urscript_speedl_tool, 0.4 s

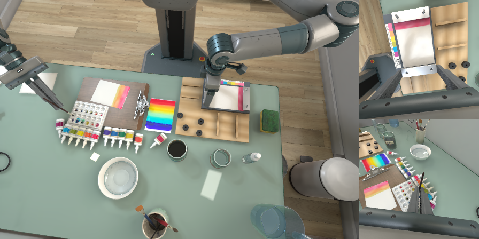R -457 630 267, 42 73 -53, -78 0 -62, 5. L 112 705 363, 0 100 0, -13 0 -99, 112. Base. Camera 770, -1 95 32, 100 1 0

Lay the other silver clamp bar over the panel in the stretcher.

speedl(in_tool([0.000, 0.000, 0.000, 0.00, 0.00, 0.00]), a=5) # right
rq_move(255) # right
speedl(in_tool([0.001, 0.001, 0.017, 0.00, 0.00, 0.00]), a=5) # left
rq_move(43) # left
set_base([0.000, 0.000, 0.000])
